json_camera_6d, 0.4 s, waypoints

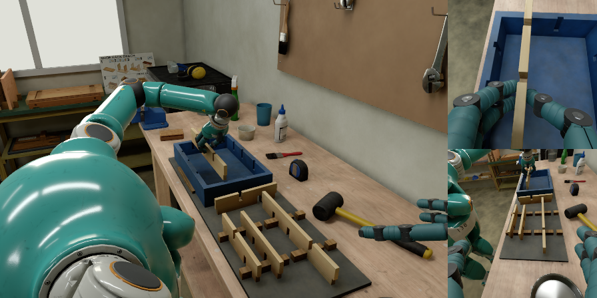R 276 112 530, -48 11 87, 86 -13 49, 126, tips 0 -75 146, 12 74 147, -12 74 147. L -58 -7 1200, -28 52 81, 91 -13 40, 5, tips 0 10 145, 12 -11 146, -12 -11 146. Base. Camera 637, -1 -90 -43
{"right": {"position": [0.276, 0.112, 0.530], "rotation": [-0.164, -0.986, 0.029, 0.860, -0.128, 0.494], "gripper": 0.126, "thumb": [0.000, -0.075, 0.146], "index": [0.012, 0.074, 0.147], "middle": [-0.012, 0.074, 0.147]}, "left": {"position": [-0.058, -0.007, 1.200], "rotation": [-0.313, -0.843, 0.437, 0.909, -0.132, 0.396], "gripper": 0.005, "thumb": [0.000, 0.010, 0.145], "index": [0.012, -0.011, 0.146], "middle": [-0.012, -0.011, 0.146]}, "base": [0.000, 0.000, 0.000]}

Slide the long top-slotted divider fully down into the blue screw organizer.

{"right": {"position": [0.276, 0.112, 0.530], "rotation": [-0.164, -0.986, 0.029, 0.860, -0.128, 0.494], "gripper": 0.126, "thumb": [0.000, -0.075, 0.146], "index": [0.012, 0.074, 0.147], "middle": [-0.012, 0.074, 0.147]}, "left": {"position": [-0.057, 0.011, 1.209], "rotation": [-0.315, -0.844, 0.434, 0.907, -0.134, 0.398], "gripper": 0.000, "thumb": [0.000, -0.017, 0.128], "index": [0.012, 0.011, 0.135], "middle": [-0.012, 0.011, 0.135]}, "base": [0.000, 0.000, 0.000]}
